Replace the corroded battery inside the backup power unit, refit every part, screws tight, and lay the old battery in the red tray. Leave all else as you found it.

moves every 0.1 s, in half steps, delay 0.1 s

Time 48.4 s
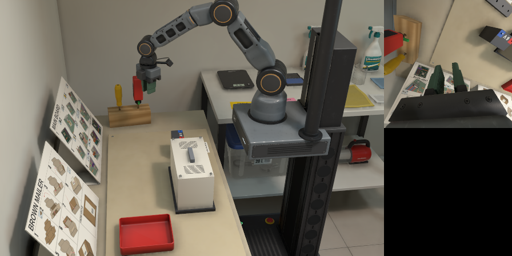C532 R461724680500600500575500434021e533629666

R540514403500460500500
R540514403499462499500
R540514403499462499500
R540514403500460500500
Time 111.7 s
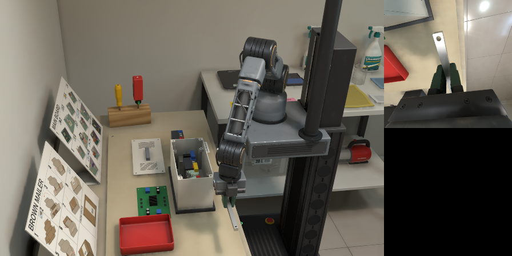C532 R532759544500600500599500514012e555648599

R499598501
R499580501
R499558501
R499534501
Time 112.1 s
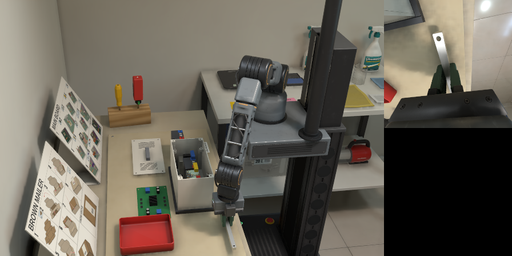C532 R532775544500600500599500514012e553658594

R500522500
R500510500
hold
hold
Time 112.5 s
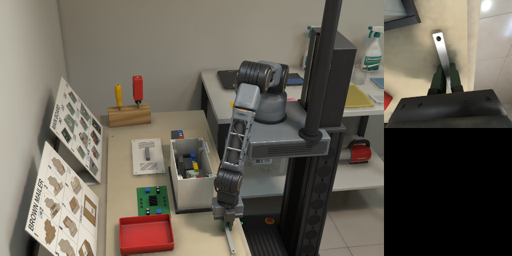C532 R532779544500600500599500514012e552662592

R500504500
hold
hold
R500500500500500500500
hold
hold
hold
R500500500500500500516
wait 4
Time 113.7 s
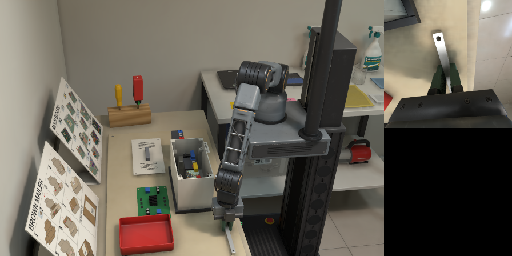C532 R532779544500600500599500514015e552662592

hold
hold
hold
R500496500
R500490500
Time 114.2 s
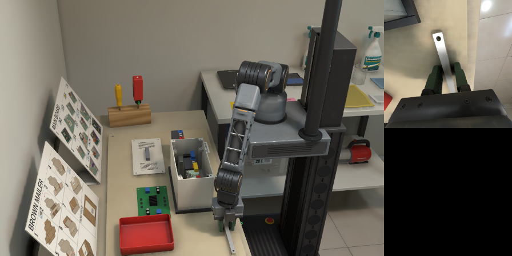C532 R532779544500600500599500514028e552662592

R501474501
R501450501
R500424500
R500406500
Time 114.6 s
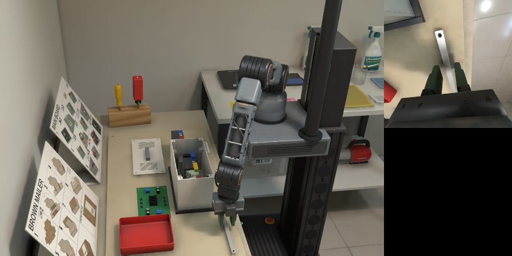C532 R532769544500600500599500514028e554655595

R499398504
R496394510
R488400522500500500493
R478416541
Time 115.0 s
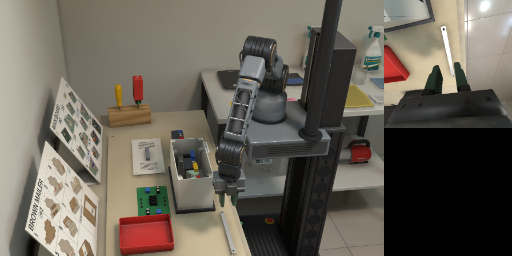C532 R531748546500600500599500514028e556641604

R467434560
R456460579
R452480588
R451494593
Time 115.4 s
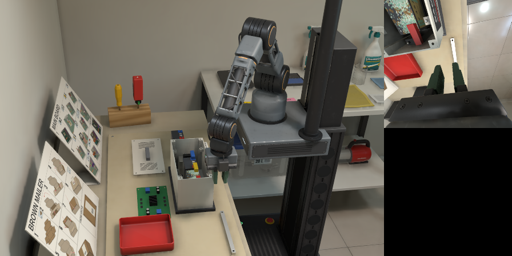C532 R524738559500600499599500514021e556633613

R449500594
R449502597
R451504593
R456506581
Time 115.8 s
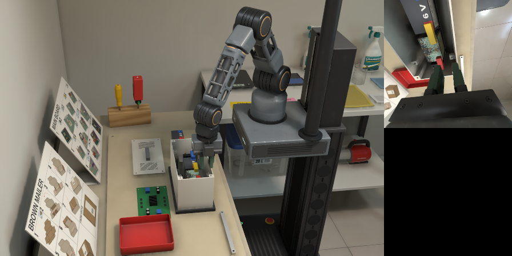C532 R512738581500600499599500514021e551627626

R465508565
R477506545
R487504524
R493502510
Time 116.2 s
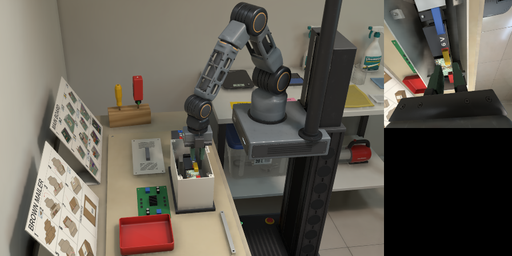C532 R507739591500600499599500514021e549626630

R497500503
hold
hold
R501500499
hold
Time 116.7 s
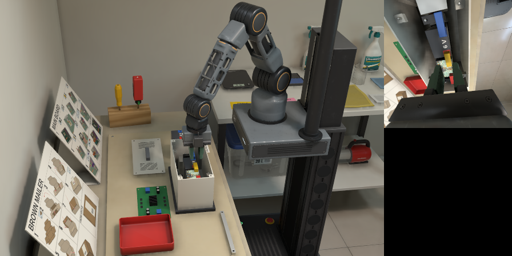C532 R507739591500600500599500514021e549626630

hold
R500512500
R500526500500502500500
R500544500
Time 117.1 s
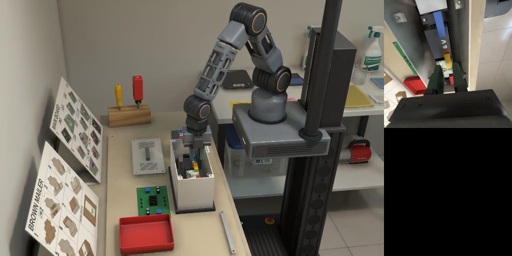C532 R507741591500600500599500514021e548627630

R499554499
R500550500
R500532500
R501516501
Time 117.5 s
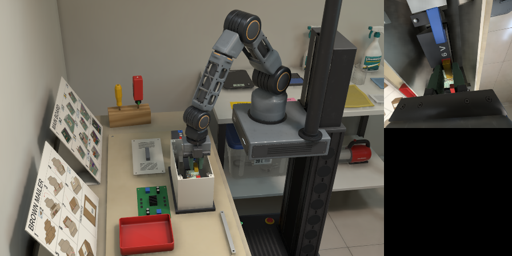C532 R507751591500600500599500513021e543632625

hold
R500500500
R500498500500500500479
hold
hold
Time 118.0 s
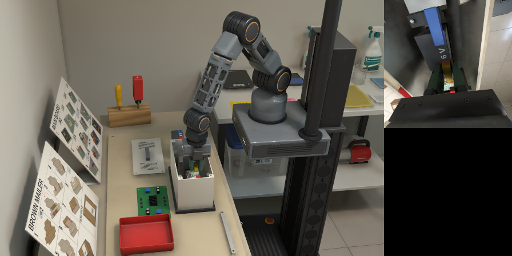C532 R507752591500600500599500513021e543632624

hold
hold
hold
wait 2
R500488500
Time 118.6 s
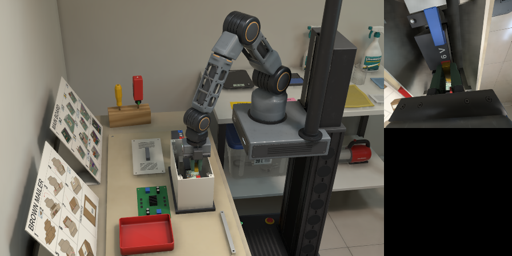C532 R507752591500600500599500513014e543632624

R500472500
R500448500
R496432501
R480436508
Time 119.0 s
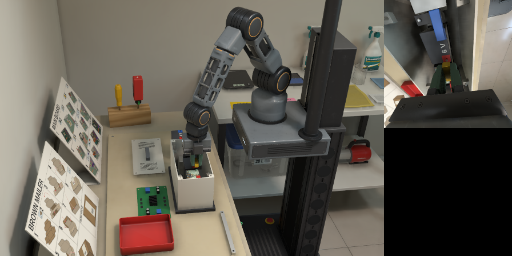C532 R507742591500600500599500513014e547628629

R459456515
R430476526
R409492533
R396500537
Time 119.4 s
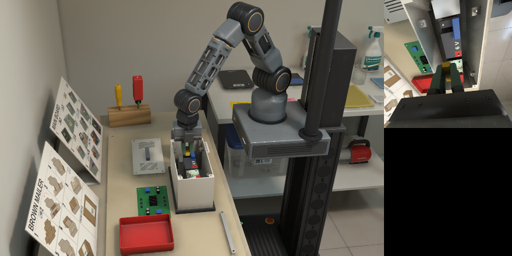C532 R496736595500600500599500513014e546627632

R395502538
R399510537501498501500
R408524534
R432552524
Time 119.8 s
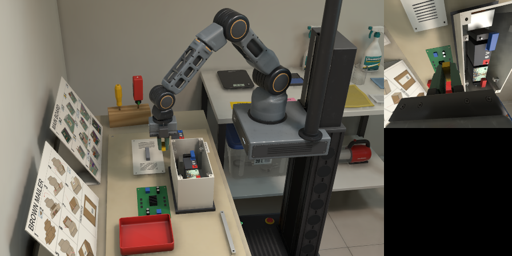C532 R473738603501600500599499514014e532635634

R456580515
R480600505
R493610501
R500612500
